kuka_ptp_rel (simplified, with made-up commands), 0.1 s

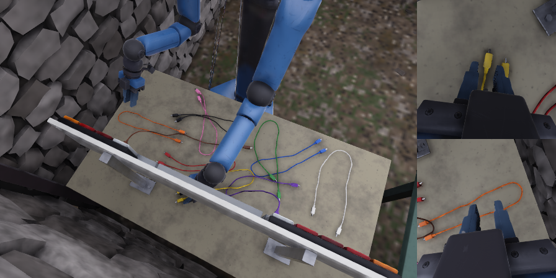R joints 1 0 119 1 -87 -1, 530 -219 155, 53 0 -85, 0 -100 0, 26. L joints 4 27 59 24 -57 -43, 699 183 34, 50 -30 -81, -52 -85 0, 26. Torso joints 683. Base. Camera 743 393 1042, -27 -26 -93, -59 81 -5

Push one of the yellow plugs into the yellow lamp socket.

L: PTP_REL {A1 -0.13, A2 1.04, A3 -2.24, A4 0.54, A5 0.94, A6 -1.03}
